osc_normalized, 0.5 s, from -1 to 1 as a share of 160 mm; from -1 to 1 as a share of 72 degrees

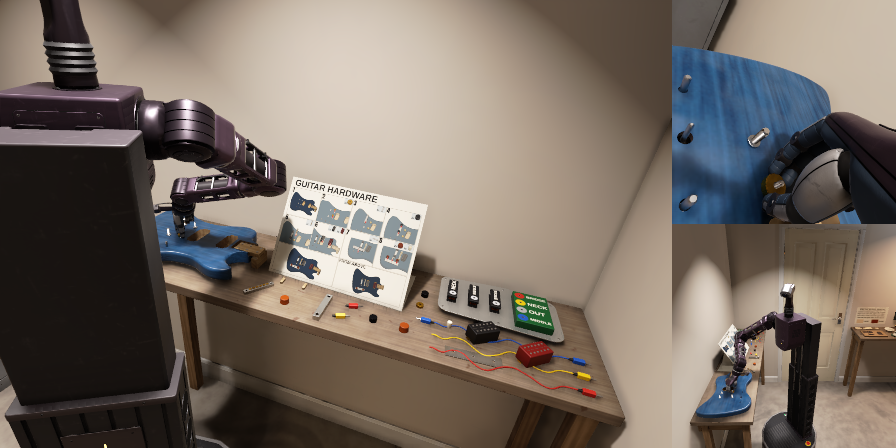R 468 -51 69, 0 0 -100, 96 27 0, 13, tips 11 25 105, 19 51 105, 5 50 105, -9 36 47, -18 35 43. Base. Camera -672 -279 657, 87 -21 -44, -20 -98 7

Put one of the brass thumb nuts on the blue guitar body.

[-0.006, 0.010, 0.001, 0.004, 0.004, -0.358, 1.00, 0.017, 0.007, -0.002, 0.000, 0.000, 0.000, 0.000, 0.000, 0.000, 0.000, 0.000, 0.000, 0.000, 0.000, 0.000, 0.000, 0.000, 0.000]
